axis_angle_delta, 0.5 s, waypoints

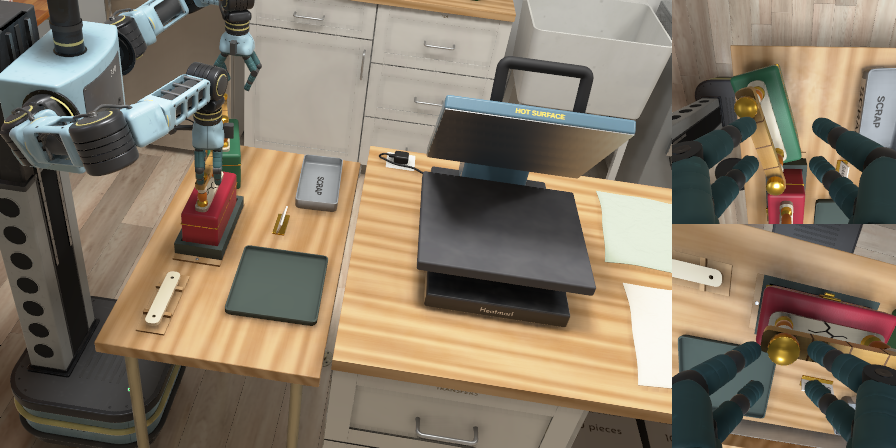R 377 -90 211, 0 0 -100, -22 97 0, 36, tips 19 -26 131, 19 27 131, -19 26 131, -19 -26 131. L 353 269 254, 0 0 -100, 100 0 0, 44, tips 19 30 131, 19 -30 131, -19 -30 131, -19 30 131. Base. Camera 736 -1334 1090, -4 79 -61, 99 12 9

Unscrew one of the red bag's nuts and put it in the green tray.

right position: 0.0 -0.1 -0.2; rotation: -0.29 0.79 -0.54 0.1; gripper: 1.8; thumb: 0.0 1.1 0.0; index: 0.0 -1.2 0.0; middle: 0.0 -1.1 0.0; ring: 0.0 1.1 0.0
left position: 0.0 0.0 0.0; gripper: 4.4; thumb: 0.0 0.0 0.0; index: 0.0 0.0 0.0; middle: 0.0 0.0 0.0; ring: 0.0 0.1 0.0
base: 0.0 0.0 0.0
